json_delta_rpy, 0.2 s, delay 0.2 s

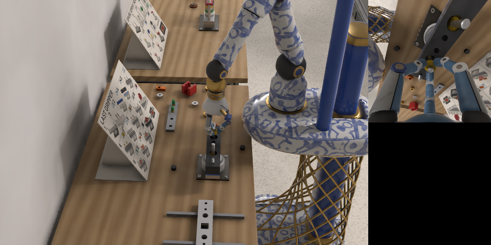R 336 202 995, 1 0 -100, 100 0 1, 18, tips 0 -15 146, 16 8 146, -15 10 146. Base. Camera 319 1696 2142, 7 -80 -60, -100 -7 -2

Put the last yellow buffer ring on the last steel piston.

{"arm": {"position": {"x": 0.2, "y": 0.2, "z": -4.6}, "grip": 0.02}}
